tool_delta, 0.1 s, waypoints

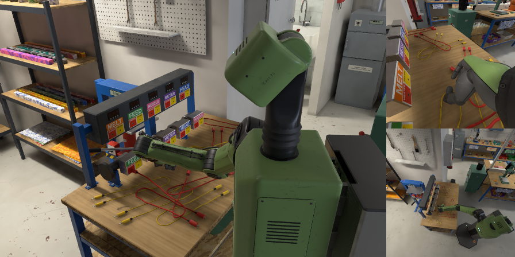R -145 782 1131, -20 87 45, 97 11 23, 13, tips 18 27 106, 17 67 108, 6 43 74, -10 40 66. Base. Camera 855, -2 47 88, 100 3 0

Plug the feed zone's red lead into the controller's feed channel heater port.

R515546508487506510501t499501500i500499500m500500499r500500500 B500500500
